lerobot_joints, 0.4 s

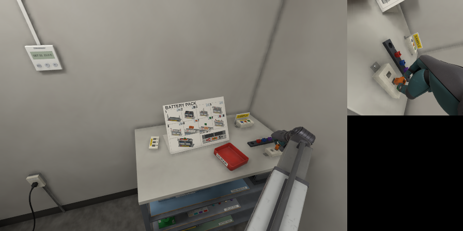R joints 57 96 158 24 -56 -74, 514 -605 67, 4 -45 -89, 100 3 3, 0, tips 16 33 122, 16 62 122, 7 33 70, -8 29 65, -17 31 57. Torso joints 527. Base. Camera 40 148 679, 82 -20 -53, -23 -97 0
{"j1.pos": 56.9, "j2.pos": 96.4, "j3.pos": 157.5, "j4.pos": 24.2, "j5.pos": -56.4, "j6.pos": -73.5, "grip.pos": 0, "thumb_x.pos": 15.7, "thumb_y.pos": 33.0, "thumb_z.pos": 121.5, "index_x.pos": 15.7, "index_y.pos": 61.9, "index_z.pos": 122.2, "middle_x.pos": 7.0, "middle_y.pos": 32.6, "middle_z.pos": 70.2, "ring_x.pos": -7.5, "ring_y.pos": 28.7, "ring_z.pos": 64.8, "little_x.pos": -16.6, "little_y.pos": 30.7, "little_z.pos": 56.7, "t1.pos": 527.2, "forward.pos": 0.0, "left.pos": 0.0, "turn_left.pos": 0.0}

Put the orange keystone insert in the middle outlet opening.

{"j1.pos": 56.5, "j2.pos": 96.1, "j3.pos": 158.8, "j4.pos": 22.6, "j5.pos": -56.1, "j6.pos": -72.6, "grip.pos": 0, "thumb_x.pos": 17.3, "thumb_y.pos": 51.0, "thumb_z.pos": 113.8, "index_x.pos": 18.5, "index_y.pos": 42.6, "index_z.pos": 116.4, "middle_x.pos": 7.0, "middle_y.pos": 32.7, "middle_z.pos": 70.2, "ring_x.pos": -7.7, "ring_y.pos": 29.0, "ring_z.pos": 63.7, "little_x.pos": -16.6, "little_y.pos": 31.0, "little_z.pos": 57.7, "t1.pos": 527.2, "forward.pos": 0.0, "left.pos": 0.1, "turn_left.pos": 0.0}
